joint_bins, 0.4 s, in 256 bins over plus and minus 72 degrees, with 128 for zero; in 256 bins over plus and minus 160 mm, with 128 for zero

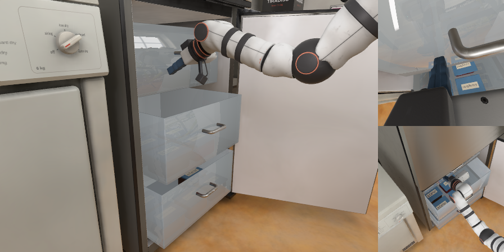R joints 36 3 74 3 -50 -1, 680 -241 653, 86 0 -50, 0 -100 0, 0. Torso joints 476. Camera 123 357 724, 60 -74 -31, -78 -63 0

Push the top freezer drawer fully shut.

107 129 161 128 116 130 0 128
